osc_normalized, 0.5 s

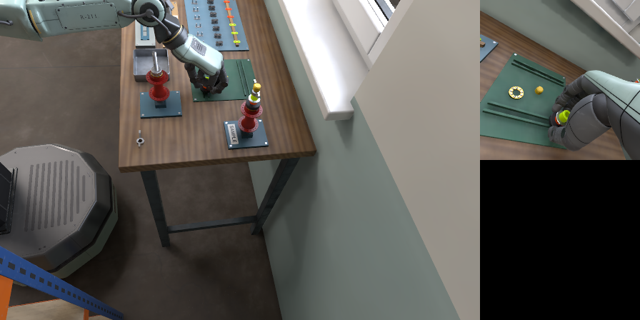R 672 -32 811, 3 0 -100, 93 -37 2, 26, tips 20 34 148, 32 79 150, 8 80 150, -14 51 67. Base. Camera 529 -666 1467, 23 48 -85, 96 -24 13

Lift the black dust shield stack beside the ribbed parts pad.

[0.001, 0.000, -0.045, 0.000, 0.000, 0.000, 0.56, -0.010, -0.104, 0.029, 0.010, 0.061, 0.015, 0.000, 0.056, 0.021, 0.000, 0.000, 0.000, 0.000, 0.000, 0.000]
